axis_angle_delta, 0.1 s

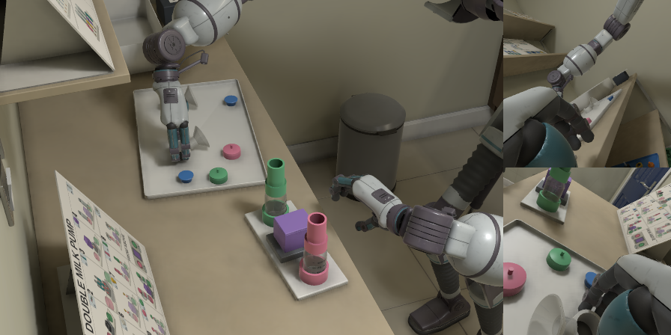R 780 -362 29, 1 2 -100, 42 91 2, 40, tips 21 28 153, 34 89 155, 9 88 154. L 554 58 41, 9 -57 -81, -14 80 -58, 62, tips 22 -16 153, 34 -99 155, 9 -100 155. Base. Camera 1371 1058 1213, -38 -67 -64, -87 50 -1

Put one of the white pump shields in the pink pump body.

right position: 0.0 0.0 0.6; gripper: 2.5; thumb: 0.2 2.3 -0.6; index: -0.1 -1.3 -0.3; middle: -0.1 -1.1 -0.3
left position: 0.0 0.0 0.0; gripper: 6.2; thumb: 0.0 0.1 0.0; index: 0.0 0.0 0.0; middle: 0.0 0.0 0.0
base: 0.0 0.0 0.0
